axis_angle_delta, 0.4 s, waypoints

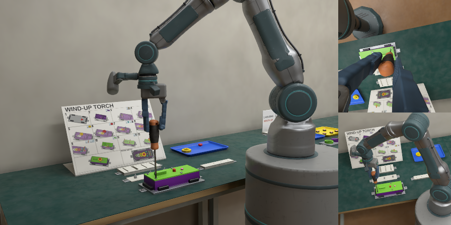R 343 357 1026, 0 0 -100, 58 81 0, 32. Base. Camera -553 1026 1245, 76 -64 -15, -65 -76 -2

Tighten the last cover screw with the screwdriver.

position: -0.3 0.2 0.1; rotation: 0.00 0.01 1.00 11.5; gripper: 2.2
base: 0.0 0.0 0.0
